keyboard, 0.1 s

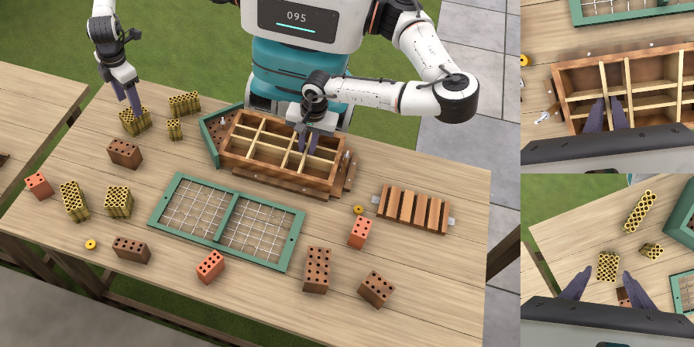R -373 925 860, 0 100 0, 69 0 -73, 74. L 137 987 735, -1 100 0, -95 -1 32, 17. Base. Camera 1029, 0 83 56, 100 -1 0

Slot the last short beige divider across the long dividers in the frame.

L> z4
